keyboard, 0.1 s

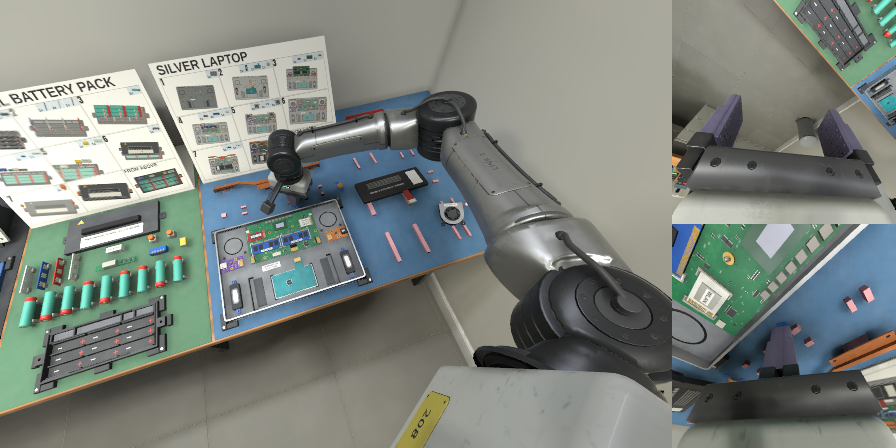R -113 592 397, 0 100 0, -97 0 25, 0. L -531 278 -129, 0 100 0, 67 0 74, 94. Base. Head -48 62. Camera 612, 0 88 47, 100 0 0

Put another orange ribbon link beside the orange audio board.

R> d1 w1 q2
